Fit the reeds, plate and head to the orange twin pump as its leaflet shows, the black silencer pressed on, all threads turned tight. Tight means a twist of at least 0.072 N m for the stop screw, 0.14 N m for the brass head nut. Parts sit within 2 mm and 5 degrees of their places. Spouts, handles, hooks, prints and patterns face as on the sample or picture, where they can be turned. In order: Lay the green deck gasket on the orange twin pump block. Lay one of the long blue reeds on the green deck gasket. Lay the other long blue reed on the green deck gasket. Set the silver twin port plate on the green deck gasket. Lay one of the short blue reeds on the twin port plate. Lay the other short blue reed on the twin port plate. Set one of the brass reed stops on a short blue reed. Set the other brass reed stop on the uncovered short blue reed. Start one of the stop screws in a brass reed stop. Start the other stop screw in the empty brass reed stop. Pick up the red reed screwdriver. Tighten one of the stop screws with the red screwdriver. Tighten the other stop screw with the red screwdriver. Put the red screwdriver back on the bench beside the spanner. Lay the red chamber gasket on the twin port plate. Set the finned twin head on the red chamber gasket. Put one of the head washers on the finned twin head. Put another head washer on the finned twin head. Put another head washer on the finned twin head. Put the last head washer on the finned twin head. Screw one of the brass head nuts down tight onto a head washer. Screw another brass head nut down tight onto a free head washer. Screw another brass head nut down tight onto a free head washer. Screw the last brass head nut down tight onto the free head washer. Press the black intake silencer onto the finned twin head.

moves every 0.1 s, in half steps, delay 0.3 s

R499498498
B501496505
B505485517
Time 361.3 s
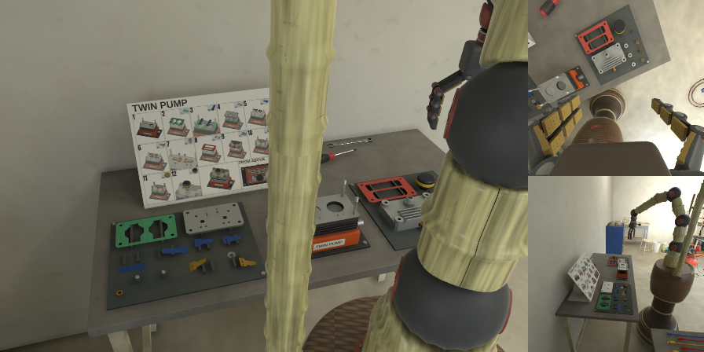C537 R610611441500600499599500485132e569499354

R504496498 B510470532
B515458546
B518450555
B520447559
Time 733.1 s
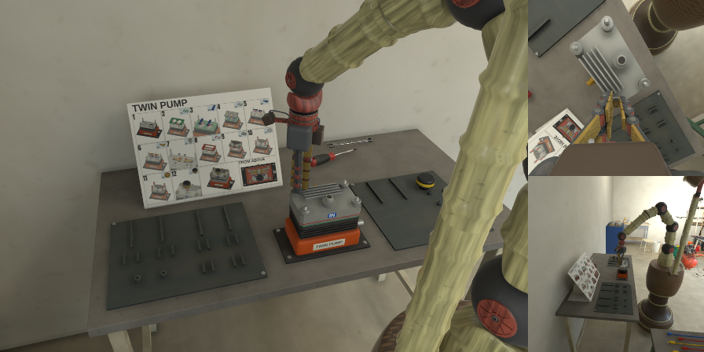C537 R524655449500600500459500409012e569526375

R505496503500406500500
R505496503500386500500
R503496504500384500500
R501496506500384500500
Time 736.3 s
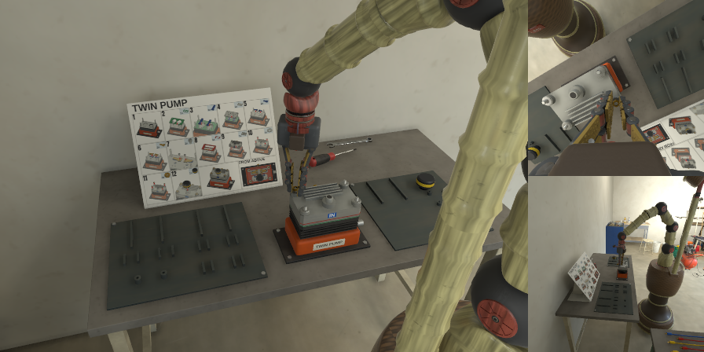C537 R522655448500600500402500519012e568526375

R498496498500598500500
R498496500500616500500
R498496500500618502500
R500496502500618502500
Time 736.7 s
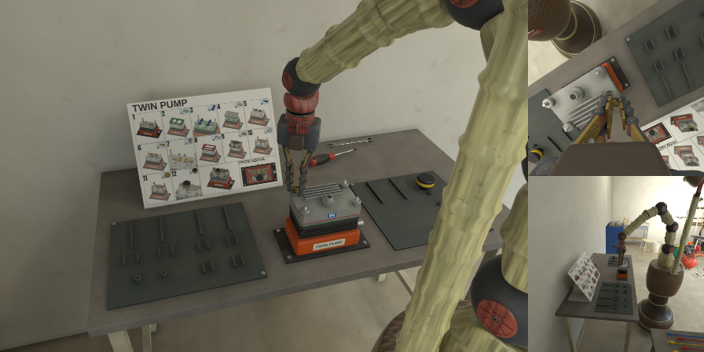C537 R522655448500600500403500523012e568526375

R501496504500618500500
R503496504498618500500
R503496504500618500500
R505496503500618500500
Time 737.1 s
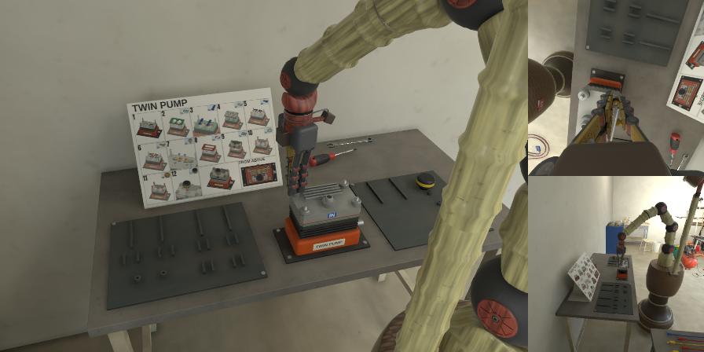C537 R521655449500600500463500593012e568526375

R507496503500616502500
R507496503500616502500
R508496501500616500500
R508496501500616500500
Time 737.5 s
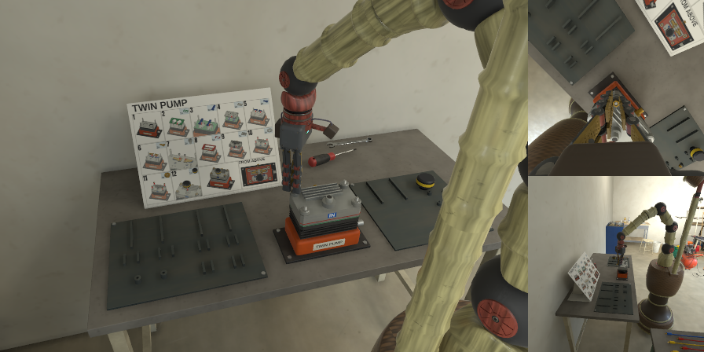C537 R521655450500600500548500588012e567526376

R510496498500618500500
R510496498500618500500
R510496496498616500500
R509496494500616500500
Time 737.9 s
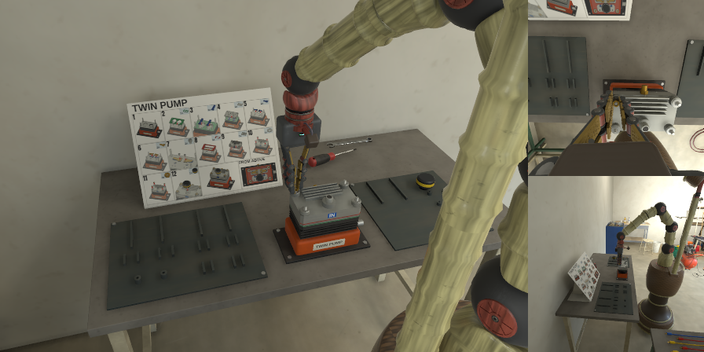C537 R522655451500600500598500520012e568526376

R509496494500616500500
R507496493500616500500
R507496493500616500500
R505496491500616500500
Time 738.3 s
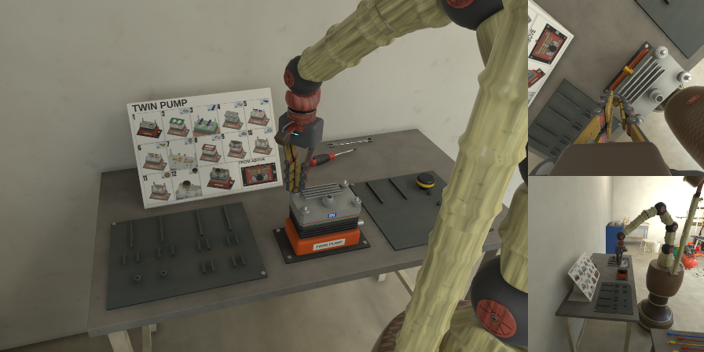C537 R523655451500600500578500437012e568526376

R505496491500616500500
R503496491500616500500
R501496492498608500510
R501496494498566500500
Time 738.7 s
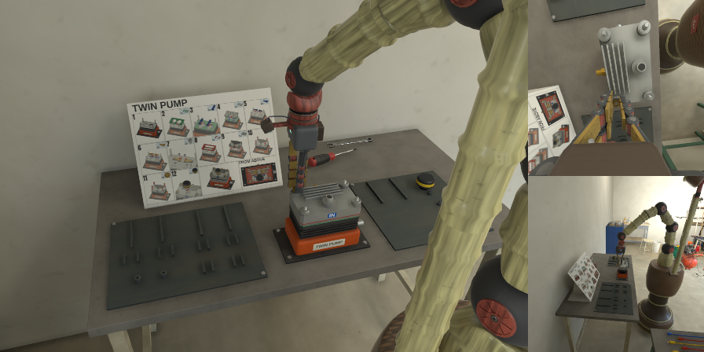C537 R523655450500600500513500401012e569526375

R503496495500514500500
R504496499500452500500
R503496504500406500500
R503498506500386500500
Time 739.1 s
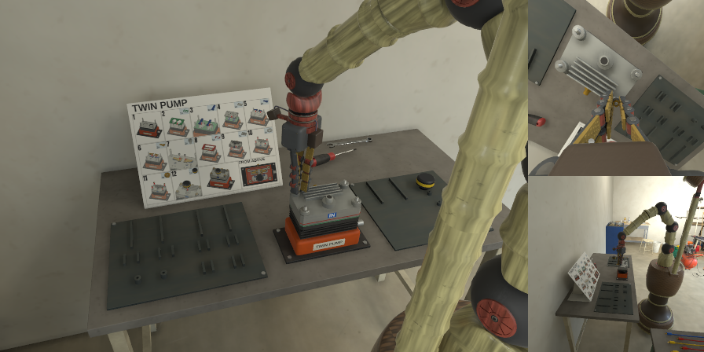C537 R523655449500600500436500423013e569526375

R503498506502384500500
R501496504502384500500
R500496502500384500500
R498496502500384500500
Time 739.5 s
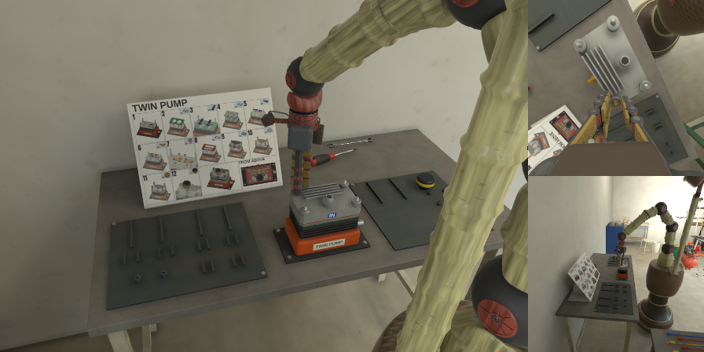C537 R524655449500600500476500403022e569526375

R499496504500384500500
R496496503500382500500
R496496501500382500500
R496496499500384500500
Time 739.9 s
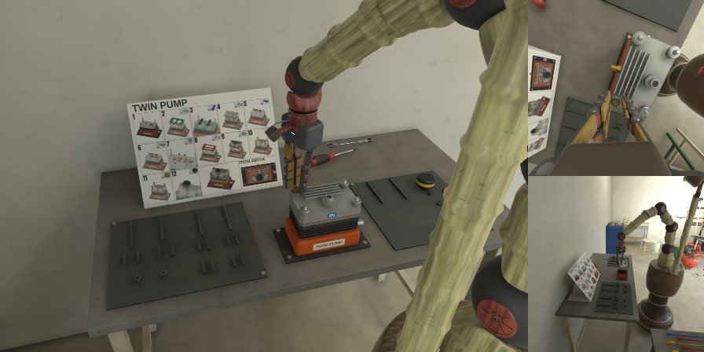C537 R523655450500600500559500419022e568526376

R497496496500384500500
R497496494502384500500
R497496494502384500500
R497496494500384500500
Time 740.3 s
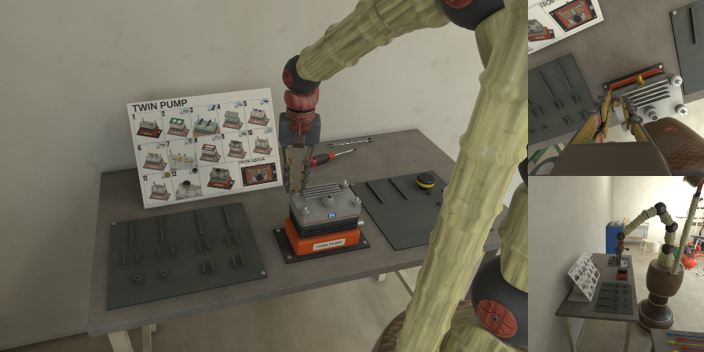C537 R522655451500600500600500504022e568526377

R499498494500384500500
R501498494500384500500
R503496491500384500500
R503496491500382500500
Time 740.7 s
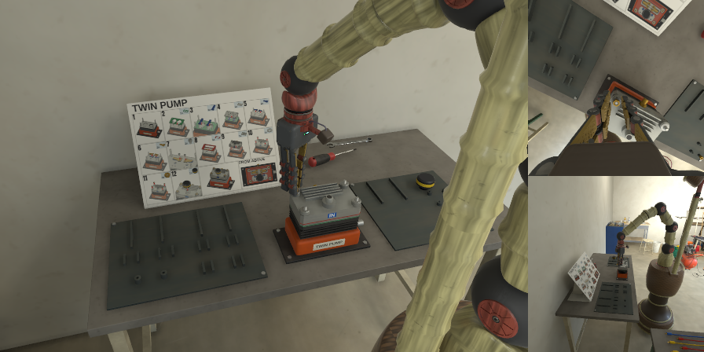C537 R521655450500600500569500572022e567526376

R503496491502382500500
R505496493502384500500
R507496495500384500484
R507496495500386500500
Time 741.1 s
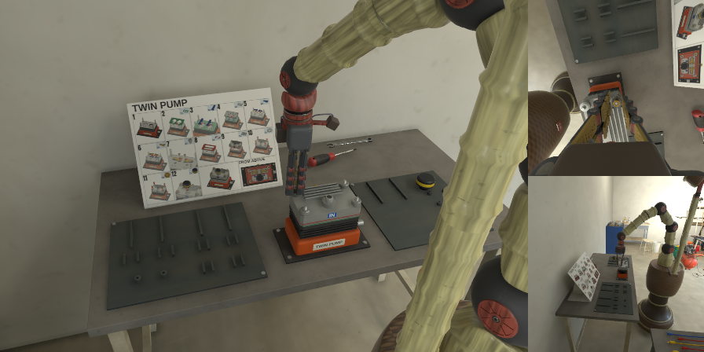C537 R521655449500600499478500598022e567526376

R508498497500396500500
R506496497500434500500
hold
hold
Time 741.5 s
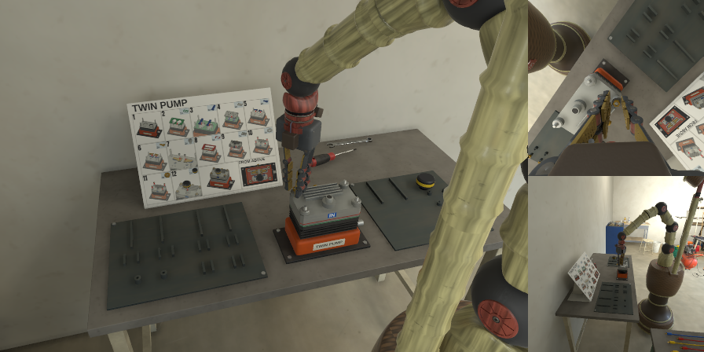C537 R521655448500600500411500547022e568526375

hold
hold
hold
R500496500500548500500
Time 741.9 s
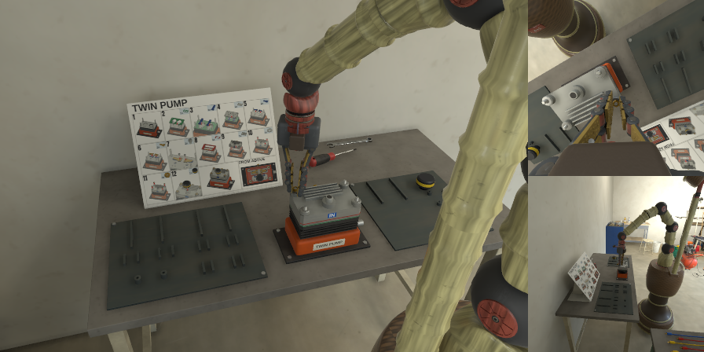C537 R522655448500600500402500519012e568526375

R498496500500596500500
R498496502500616500500
R498496502500616500500
R501496504500616500500
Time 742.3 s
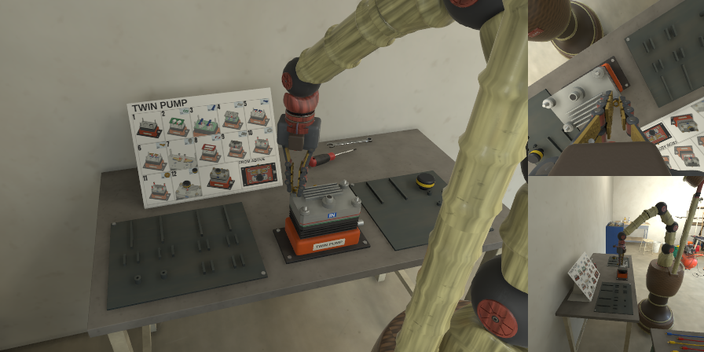C537 R521655448500600500405500532012e568526375

R501496504500616500500
R503496504500616502500
R505496503500616502500
R505496503500618500500
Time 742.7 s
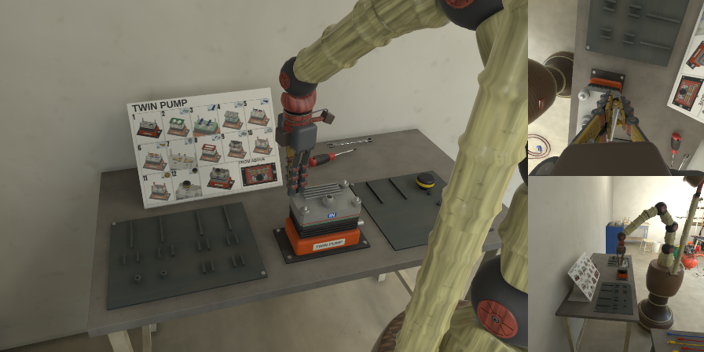C537 R520655449500600500463500593012e567526376

R507496503500618500500
R509496503500616500500
R508496501500616500500
R510496500500616500500
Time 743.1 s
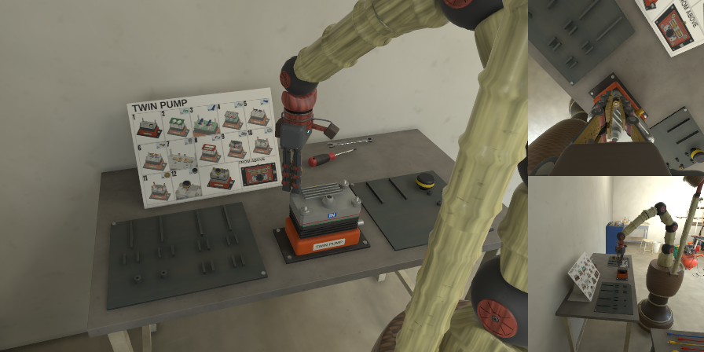C537 R520655450500600500548500588012e567526376

R510496498500616500500
R510496496500616500500
R509496494500616500500
R509496494500616502500
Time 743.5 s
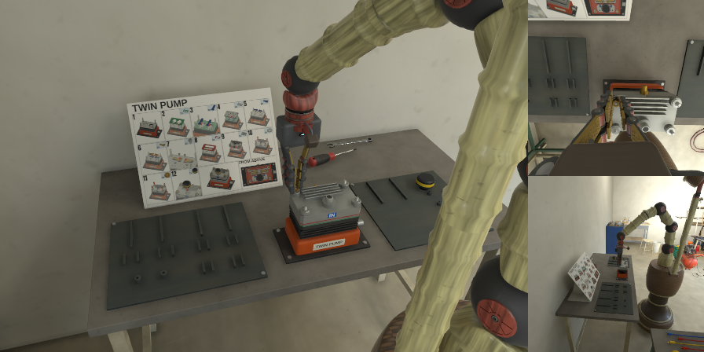C537 R521655451500600500595500530012e568526377

R507496493500616502500
R507496493498616500500
R505496491498616500500
R503496491498618500500
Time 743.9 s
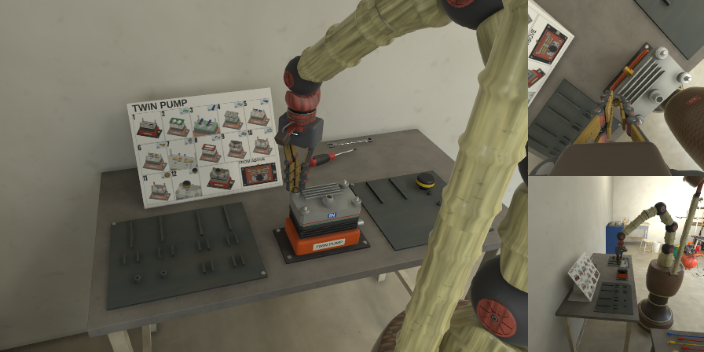C537 R523655451500600500578500438012e568526376

R503496491500618500500
R501496492500616500500
R501496492498608500510
R501496496500566500500
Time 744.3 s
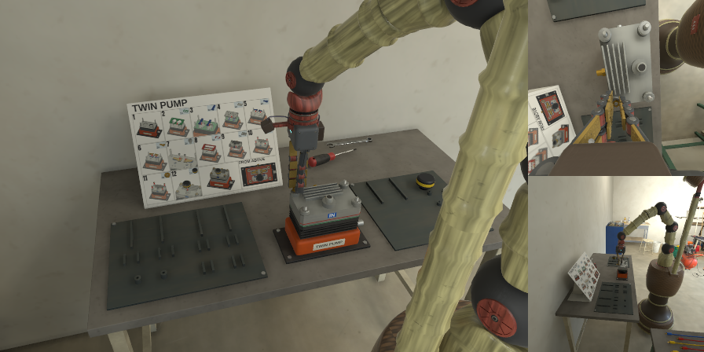C537 R524655450500600500503500400012e569526375

R502496498500512500500
R504496499500452500500
R505498503500408500500
R503498506500388500500
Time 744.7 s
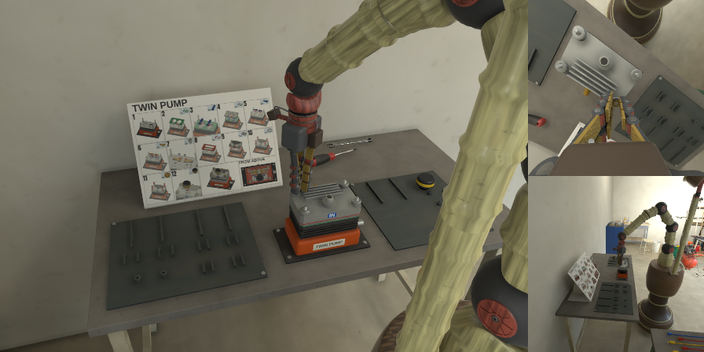C537 R523655449500600500436500423013e569525375

R503496506500384500500
R501496504500382500500
R501496504500382500500
R498496502500384500500
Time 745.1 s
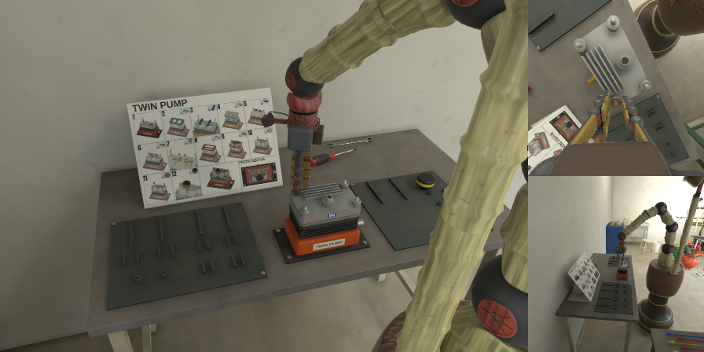C537 R524655449500600500487500401022e568526375

R498496502500384500500
R496496503500384500500
R496496501500384500500
R496496499500384500500
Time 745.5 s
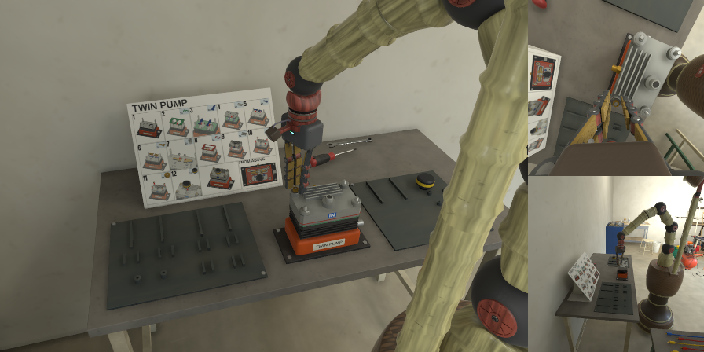C537 R523655451500600500560500420022e568526376

R495496497500384500500
R497496496500384500500
R497498494502382500500
R499498494502382502500
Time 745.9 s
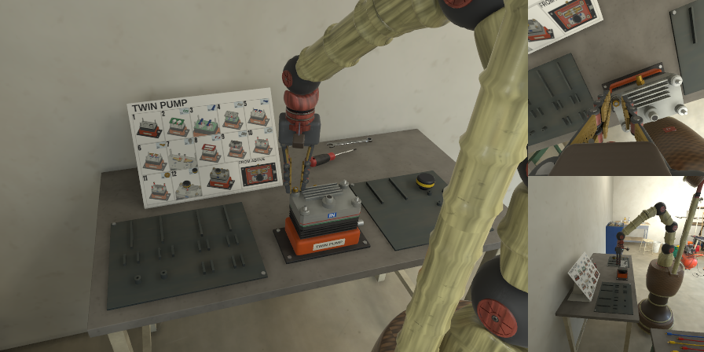C537 R522655451500600500600500504022e567526377

R499496492500384500500
R501496494500384500500
R501496494500384500500
R503496491500384500500
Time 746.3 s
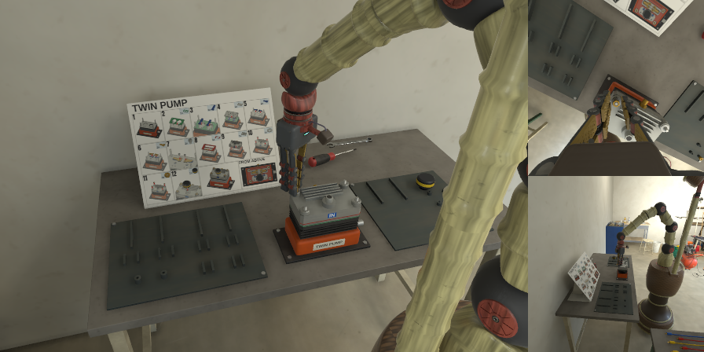C537 R521655450500600500560500580022e567526376

R503496491502384500500
R505498493502384500500
R507496495500384500484
R507496495500386500500
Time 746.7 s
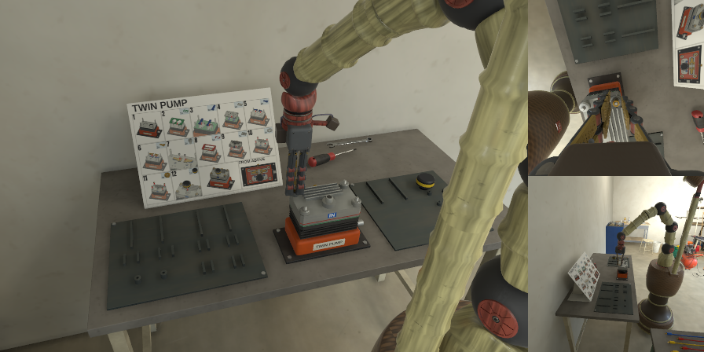C537 R520655449500600500478500598022e567526376

R507498495500394500500
R506498497500434500500
R504496497500476500500
hold
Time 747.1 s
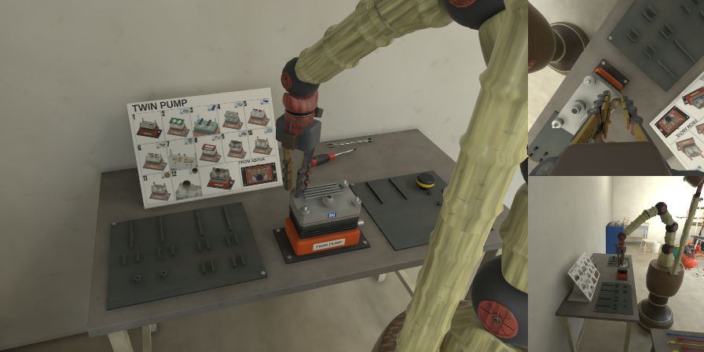C537 R521655448500600500417500556022e568526375

hold
hold
hold
R500496500500550500500
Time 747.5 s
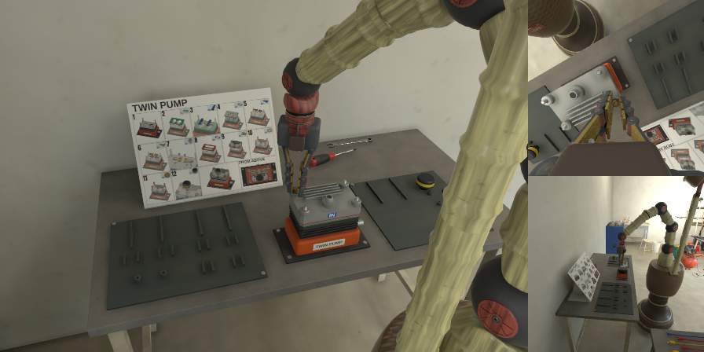C537 R522655448500600500402500518013e568526375

R498496500500598500500
R498496502500614500500
R498496502500616502500
R499496504500618502500
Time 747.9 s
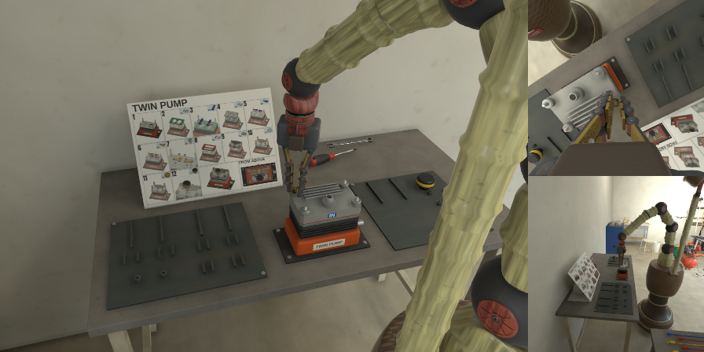C537 R521655448500600500405500532012e568526375

R501496504500616500500
R503496506500616500500
R503496506500616500500
R505496505500616500500
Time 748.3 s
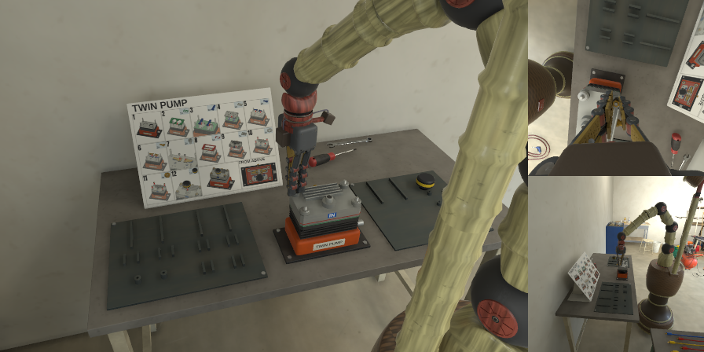C537 R520655449500600500464500593012e567526376

R507496505500618502500
R507496503500618502500
R509496503500616500500
R508496501500616500500
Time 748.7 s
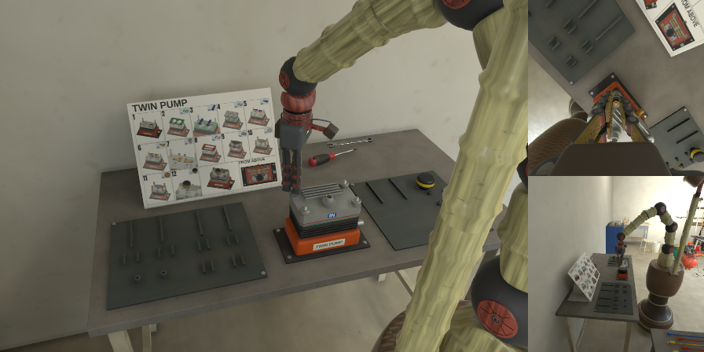C537 R520655450500600500548500588012e567526377

R510496498500616500500
R510496498500616500500
R510496496500616500500
R509496494500618500500
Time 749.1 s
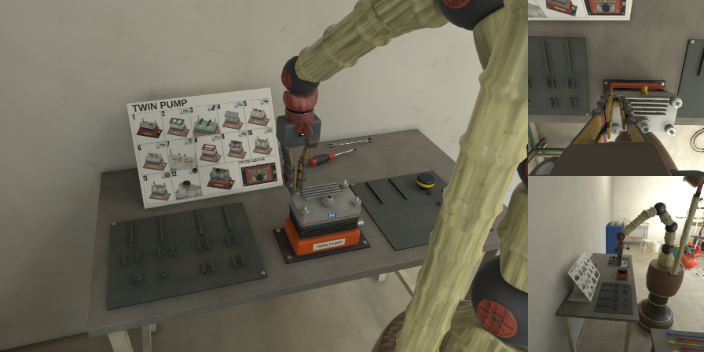C537 R522655451500600500598500520012e567526377

R507496495500618500500
R507496493500616500500
R505496493500616500500
R505496493500616500500
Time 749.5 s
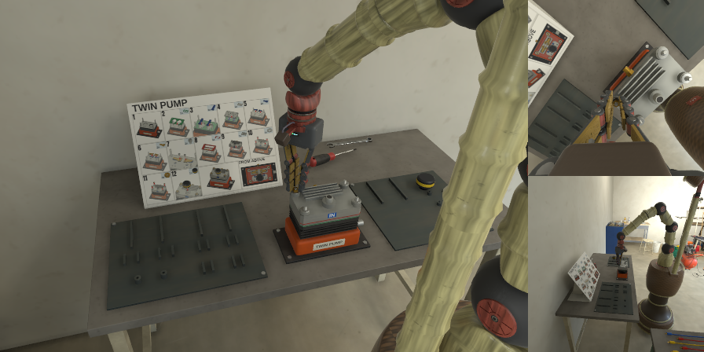C537 R523655451500600500578500437012e568526376

R503496491500616502500
R501496492500616502500
R501496494498608500510
R501496496498566500500
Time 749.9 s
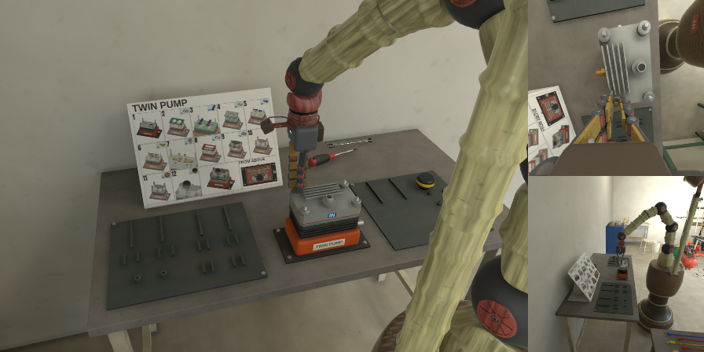C537 R524655450500600500513500401012e568526376

R502496498500514500500
R504496501500454500500
R505498503500408500500
R503498504500386500500
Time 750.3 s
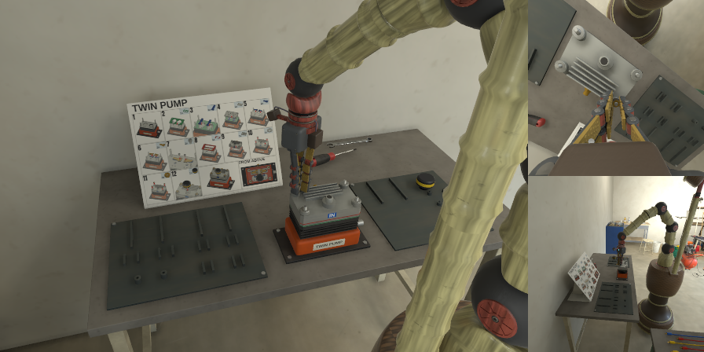C537 R523655449500600500436500423012e568526375

R503496504500384500500
R501496504500384500500
R501496504500384500500
R499496504500382500500
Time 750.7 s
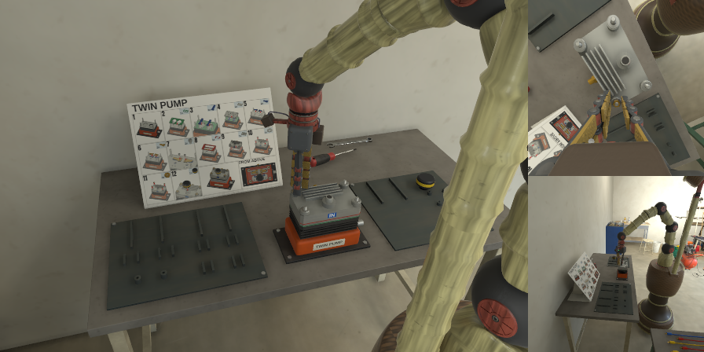C537 R524655450500600500487500401022e568526376

R498496502500382502500
R496496501500384502500
R498496500502384500500
R496496501502384500500
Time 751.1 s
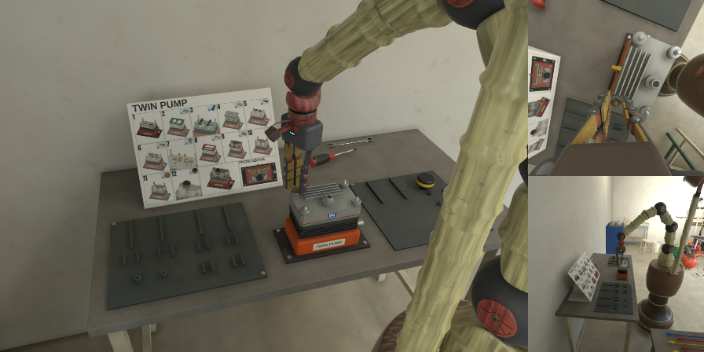C537 R523655451500600500567499426022e568526377

R496498499500384500500
R495498497500384500500
R497496494500384500500
R499496492500384500500
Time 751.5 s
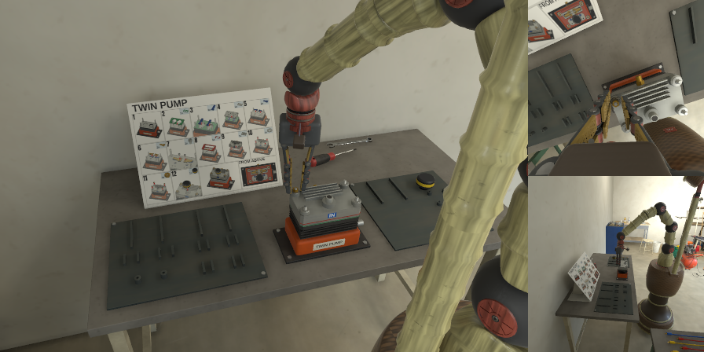C537 R522655451500600500600500504022e568526377

R499496492502384500500
R501496492502382500500
R501496494500382500500
R503496493500384500500
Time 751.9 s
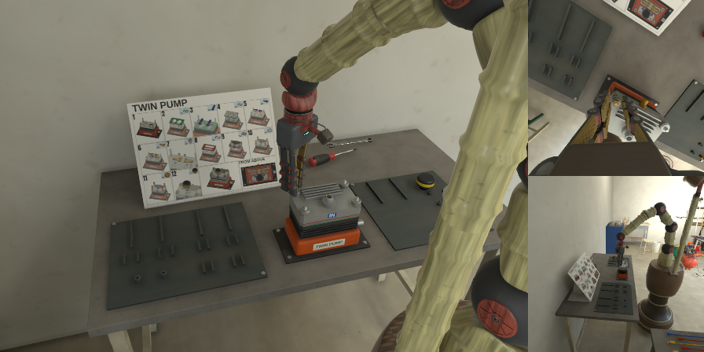C537 R521655451500600499561501579022e567526377

R505498493500384500500
R505496493500384500500
R505496493502384500485
R507496495502386500500
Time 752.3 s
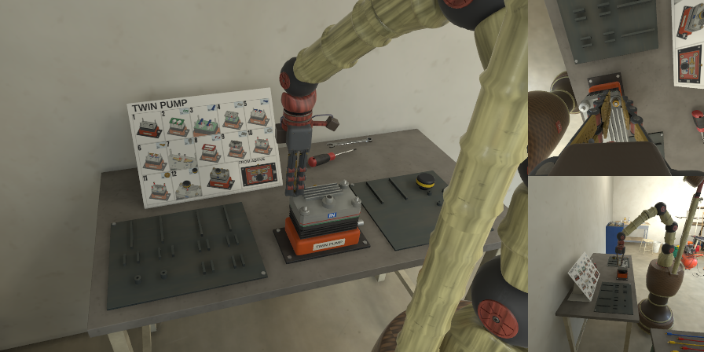C537 R520655449500600500479500598022e567526376

R507498495500396500500
R506498497500434500500
R504498497500476500500
hold
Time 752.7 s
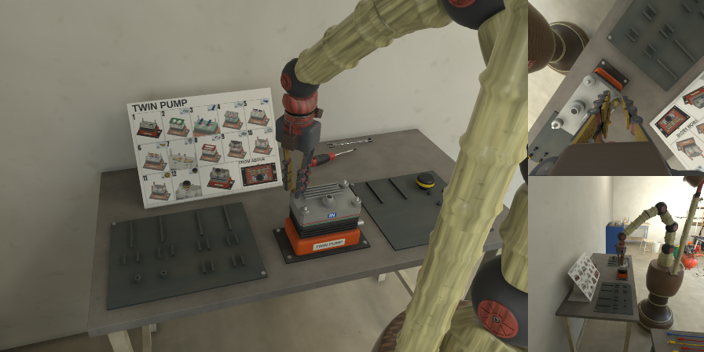C537 R521655448500600500417500556022e568526375

hold
hold
hold
R500496498500544500500
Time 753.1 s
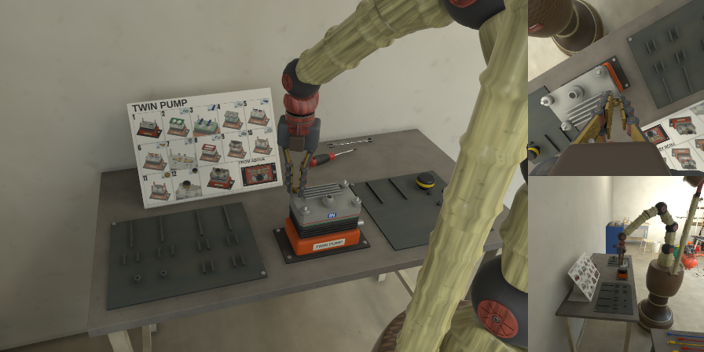C537 R522655448500600500402500519013e568526375

R498496498500590500500
R498496500500608502500
R498496500500608502500
R498496502500608502500
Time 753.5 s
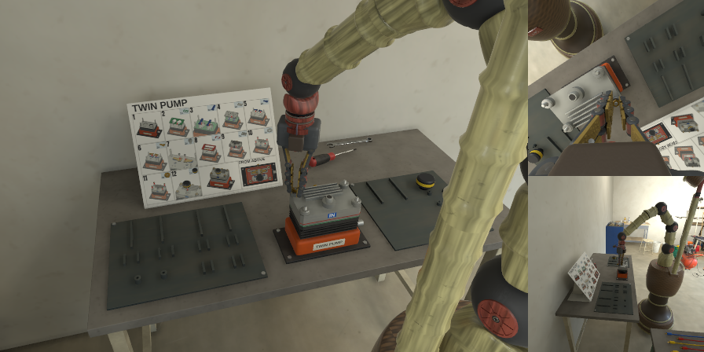C537 R521655448500600500405500532012e568526375

R500496502498608502500
R501496504498608502500
R503496504500608500500
R503496504500608500500
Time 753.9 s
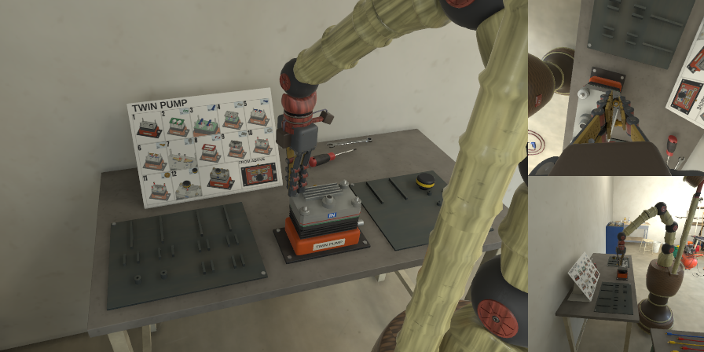C537 R521655449500600500457500590012e567526376

R505496503500610500500
R505496503500610502500
R507496503500608502500
R506496501500608500500
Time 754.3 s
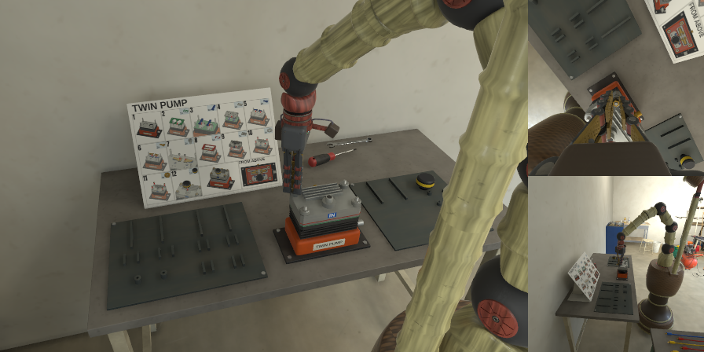C537 R521655450500600500536500593012e567526377

R508496501500604500500
R506496501500580500500
R506496499500554500500
R506496499500542500500
